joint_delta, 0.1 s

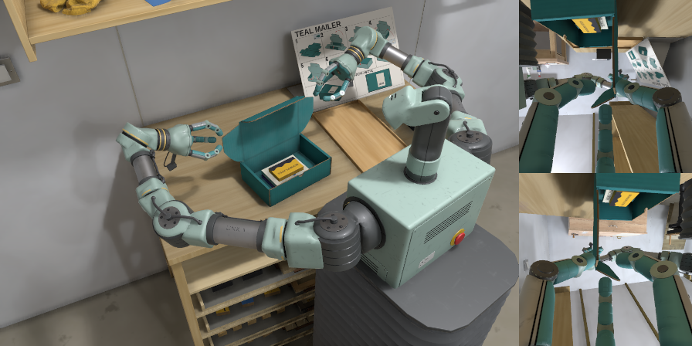R joints 79 47 -62 69 -73 102 18, 555 -189 204, -10 91 -40, -88 11 46, 30, tips 0 -23 147, 20 11 147, -20 11 147. L joints 80 43 -60 61 -79 113 8, 564 200 203, -14 -91 -39, 89 6 -46, 30, tips 0 23 147, 20 -11 147, -20 -12 147. Torso joints 305. Base. Camera -399 680 1061, 61 -40 -68, -58 -81 -5

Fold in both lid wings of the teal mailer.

R559479454458427558387501t500501500i500500500m500500500 L565477440450426556374500t500500500i500500500m501501501 B500500500
